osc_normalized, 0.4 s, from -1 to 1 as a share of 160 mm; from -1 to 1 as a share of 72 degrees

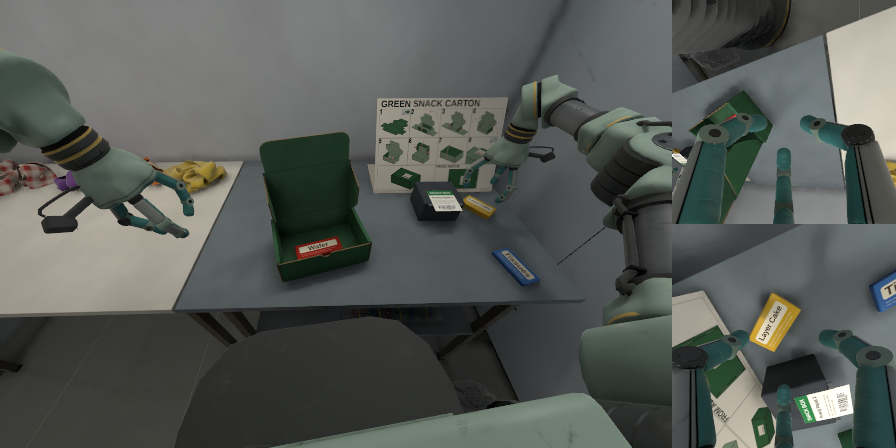R 576 -529 899, 0 1 -100, -55 83 1, 88, tips 0 -52 146, 45 26 147, -45 26 146. L 436 245 1001, 7 -25 -97, -8 96 -25, 44, tips 0 29 146, 27 -15 147, -26 -15 146. Base. Head -8 46. Camera 106 -12 1304, 68 -10 -72, -14 -99 0

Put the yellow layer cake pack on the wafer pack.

[0.003, -0.014, -0.010, 0.000, 0.000, 0.000, -0.25, 0.000, 0.000, 0.000, 0.000, 0.000, 0.000, 0.000, 0.000, 0.000, 0.000, 0.000, 0.000, 0.000, 0.000, 0.000, 0.38, 0.000, 0.000, 0.000, 0.000, 0.000, 0.000, 0.000, 0.000, 0.000, 0.000, 0.000, 0.000, 0.000, 0.000]
